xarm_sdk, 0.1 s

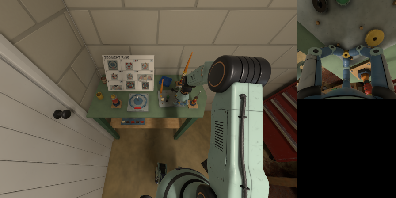R 529 51 17, 1 0 -100, 58 -82 0, 16, tips 0 -17 132, 13 8 132, -14 8 132. Base. Camera 43 223 713, 57 10 -82, 18 -98 0
arm.set_servo_cartesian([528.6, 50.7, 17.4, -180.0, -0.4, 35.2])
arm.set_gripper_position(94)
arm.move_thumb(0.0, -16.8, 131.9)
arm.move_index(12.9, 7.5, 132.0)
arm.move_middle(-13.9, 7.6, 131.7)
base.move(0.0, 0.0, 0.0)

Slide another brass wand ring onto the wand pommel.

arm.set_servo_cartesian([529.0, 50.2, 40.5, -180.0, -0.3, 35.3])
arm.set_gripper_position(6)
arm.move_thumb(0.0, -14.3, 131.0)
arm.move_index(8.8, 5.3, 129.8)
arm.move_middle(-10.4, 6.0, 129.8)
